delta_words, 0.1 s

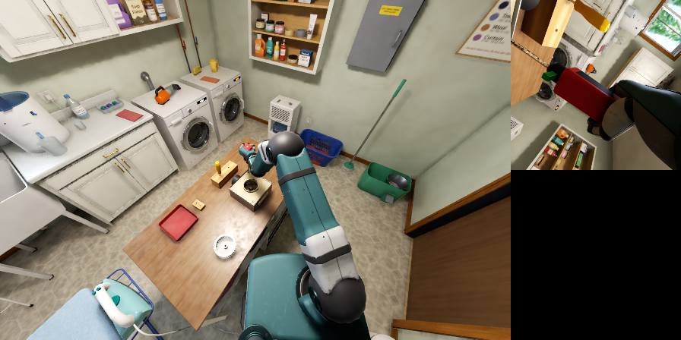R -29 669 728, 31 19 93, -95 1 31, 0, tips 15 39 118, 22 48 110, 4 36 99. Base. Camera 955, 0 78 63, 100 0 0

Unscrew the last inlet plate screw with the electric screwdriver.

R left 1 down 1 near 1 tipaway 0t505531486i499492496m499491488 B500500500
